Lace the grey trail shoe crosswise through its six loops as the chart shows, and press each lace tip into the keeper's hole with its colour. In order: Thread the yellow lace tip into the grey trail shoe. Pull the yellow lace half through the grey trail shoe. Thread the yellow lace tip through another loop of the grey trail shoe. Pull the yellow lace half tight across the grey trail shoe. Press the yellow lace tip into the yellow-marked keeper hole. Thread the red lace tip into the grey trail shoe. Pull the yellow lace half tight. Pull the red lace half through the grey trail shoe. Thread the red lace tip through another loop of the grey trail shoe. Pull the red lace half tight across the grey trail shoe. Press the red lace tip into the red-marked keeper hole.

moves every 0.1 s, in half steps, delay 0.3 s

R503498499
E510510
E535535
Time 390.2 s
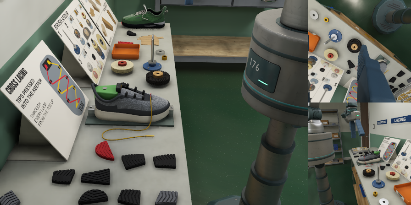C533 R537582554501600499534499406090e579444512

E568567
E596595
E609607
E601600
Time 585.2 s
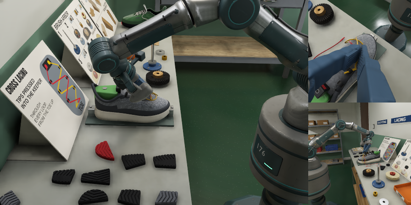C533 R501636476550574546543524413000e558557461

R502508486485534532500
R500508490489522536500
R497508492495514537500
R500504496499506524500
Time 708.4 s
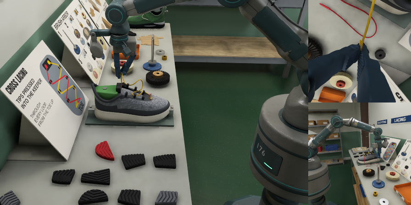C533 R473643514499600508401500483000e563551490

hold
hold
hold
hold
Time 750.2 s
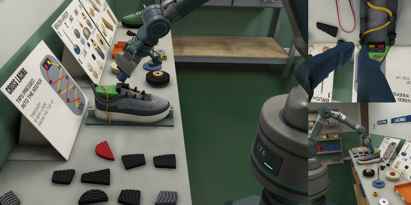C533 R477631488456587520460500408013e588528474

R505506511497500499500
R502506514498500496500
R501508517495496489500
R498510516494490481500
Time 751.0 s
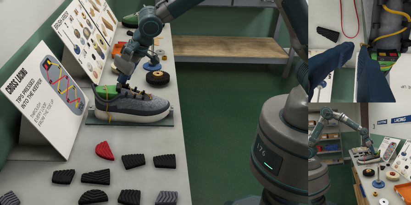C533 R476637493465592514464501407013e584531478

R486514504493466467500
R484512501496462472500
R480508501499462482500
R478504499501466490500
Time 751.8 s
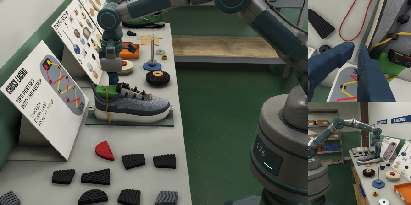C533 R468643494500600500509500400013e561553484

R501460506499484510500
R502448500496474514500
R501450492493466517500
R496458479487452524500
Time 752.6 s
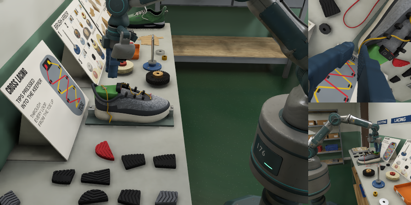C533 R468632493487599492539497408013e568545485

R499488463471434528500
R501490463465436521500
R502492461458436512500
R506496462452436507500
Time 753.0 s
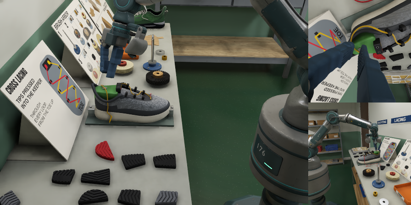C533 R466628484476589461582497443013e571542489

R509498465453438506500
R510498473460450505500
R510498479470462503500
R510496482474466503500
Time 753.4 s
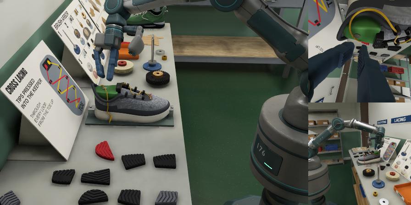C533 R466626477494570429599495488013e561555496

R509496482476470501500
R507500489486482500500
R509500494494492499500
hold
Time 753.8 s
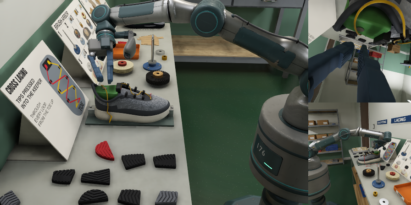C533 R467626473515554417598499517013e550577501

hold
hold
hold
R507498497
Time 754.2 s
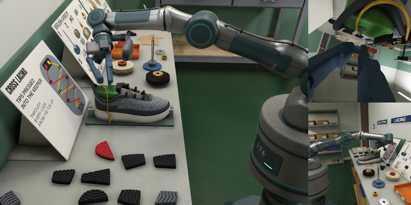C533 R467626472520550416597500523013e546588501

hold
hold
hold
R504508493490502498500
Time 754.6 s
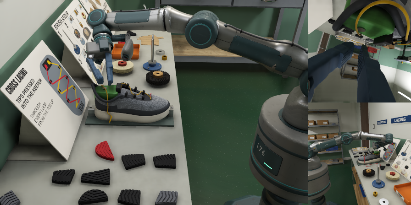C533 R467626472520550416597500523013e546588501

R503520486482504496500
R503524488482504496500
R504516493488502499500
R505512495
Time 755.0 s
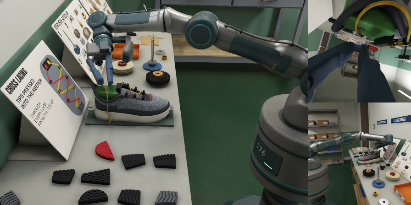C533 R467627471520548414597500523013e546588501

R505510497498500500500
R504506499
hold
hold
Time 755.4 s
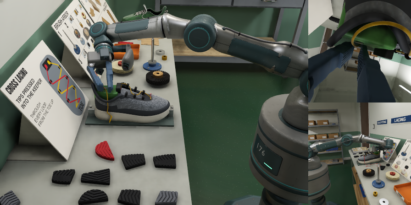C533 R467632470519539410598500521013e545591502

R504498501492506498500
R504494501482510498500
R504494503478512497500
R502494502476512495500
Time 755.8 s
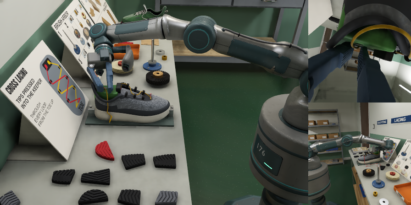C533 R467632470519538410598500521013e545592502

R502496500476514496500
R502498500480512497500
R502498500488508498500
hold
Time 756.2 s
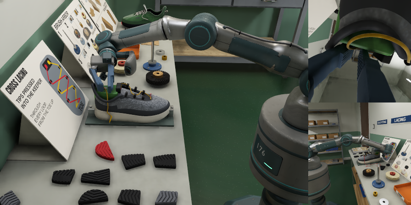C533 R467631470512521403599500512013e546591505

hold
R504500498502500498487
hold
R504498498
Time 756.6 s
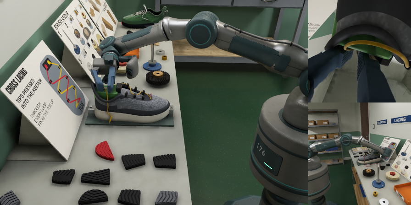C533 R467631470507513401600501507013e547590506

R504498500500500500500
hold
hold
R504498498
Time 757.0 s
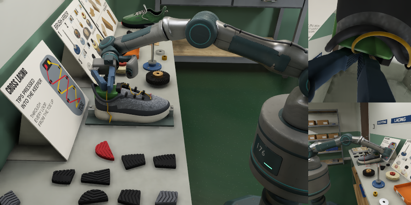C533 R467631470507514401600500507000e547589506

hold
hold
hold
hold
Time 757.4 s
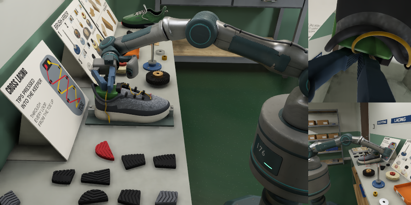C533 R467631470507514401600500507000e547589506

hold
hold
hold
hold
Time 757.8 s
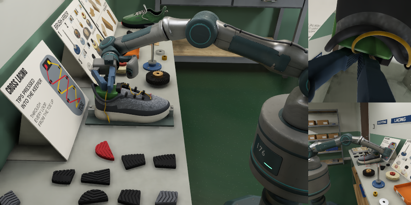C533 R467631470507514401600500507000e547589506

R504488498510498501500
R504480498520496502500
R506474498524494502500
R504476496522496502500
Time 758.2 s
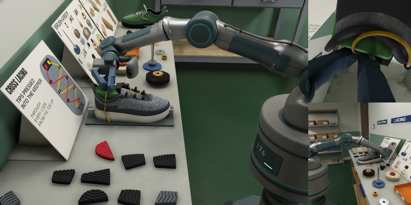C533 R467631470507514401600500507000e547589506

R502484496514498501500
hold
R504498500
hold
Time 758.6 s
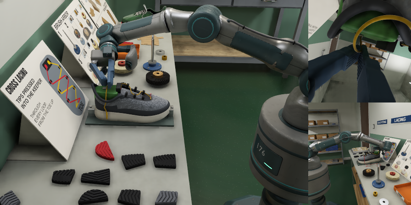C533 R467627470510530405599500510000e548584504

hold
hold
R502496496
hold
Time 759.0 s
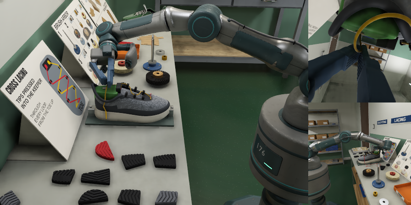C533 R467627470510531405599500511000e549583504

hold
hold
hold
hold
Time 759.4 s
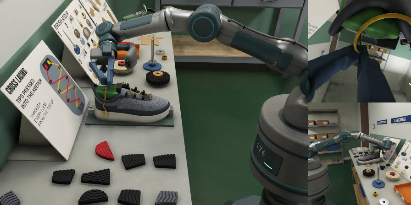C533 R467627470510531405599500511000e548583504

hold
hold
hold
hold
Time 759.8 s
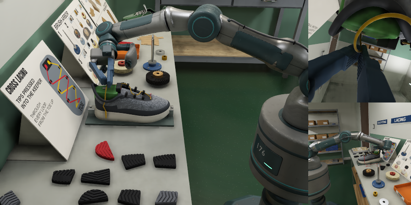C533 R467627470510531405599500511000e548583504

hold
hold
hold
hold
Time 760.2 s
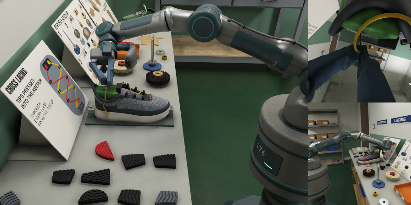C533 R467627470510531405599500511000e548583504

hold
hold
hold
hold
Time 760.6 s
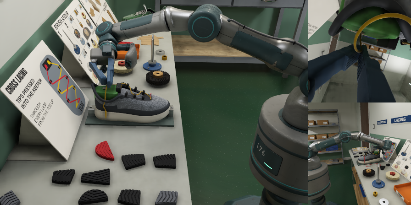C533 R467627470510531405599500511000e548583504

hold
hold
hold
hold
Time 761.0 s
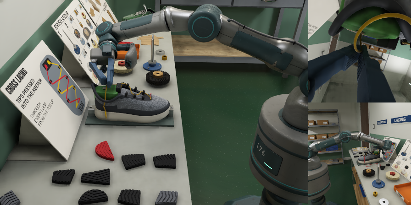C533 R467627470510531405599500511000e548583504

hold
R499484488536494506500
R496474478571490511500
R497468473587486516500
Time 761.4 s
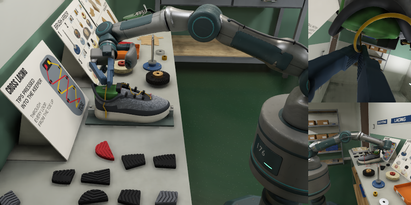C533 R467627470510531405599500511000e548583504

R496478483588484519500
R496484491587482522500
R497484493583480522500
R499486496567484519500
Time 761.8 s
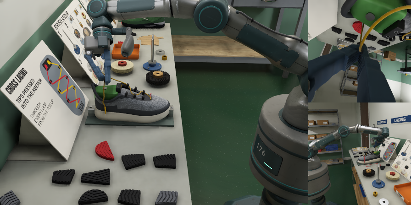C533 R466623466513572432598501519000e550572494

R498490499551488517500
R499494502544488514500
R500494500544488513500
R500496500543490516500
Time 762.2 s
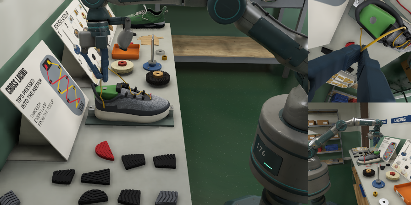C533 R465621465505598479595502532000e556559478

R499496502539490520500
R498496504538490523500
R497496503539490521500
R497496503539490520500
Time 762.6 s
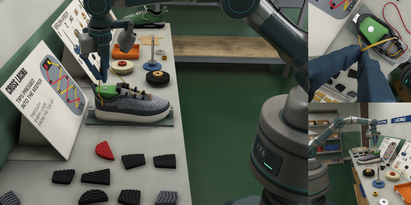C533 R464621466495599510592501540000e561551468

R496498503539490521500
R498498504538490522500
R498496504539490521500
R495496504539490521500
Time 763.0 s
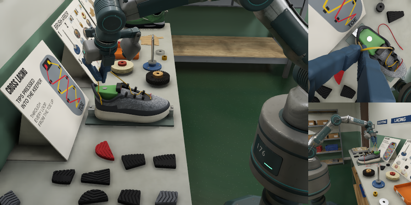C533 R462621467478591536588503548000e568544462

R495496504538492522500
R495496504536492522500
R497496505536492522500
R495494504537494524500
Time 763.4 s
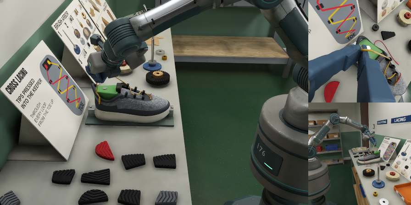C533 R461621468464576554584502554000e572541456

R495492504538496526500
R495492504535496527500
R495492507538496529500
R494490508551496538500
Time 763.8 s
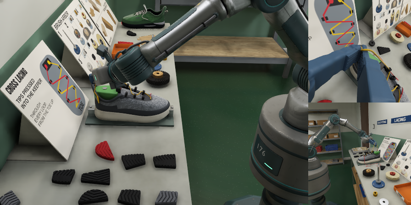C533 R460620469449552569581501559000e573542451

R491488506560496544500
R494492501541496529500
R501494502520498493500
R504492504
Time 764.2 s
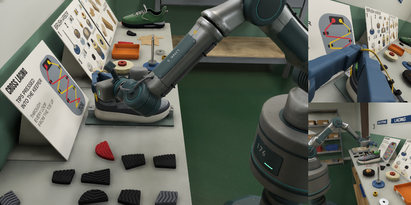C533 R458618470439516578579501562000e568549446

hold
hold
hold
R502498501
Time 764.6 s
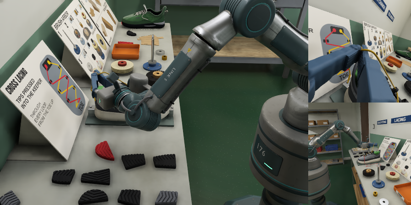C533 R457617470437493577577500563000e563556445

R500498503
hold
hold
hold
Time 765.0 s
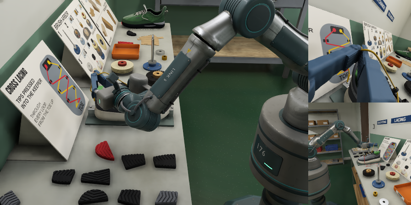C533 R457618470437493577578500563000e562556445

hold
hold
R502498501
hold
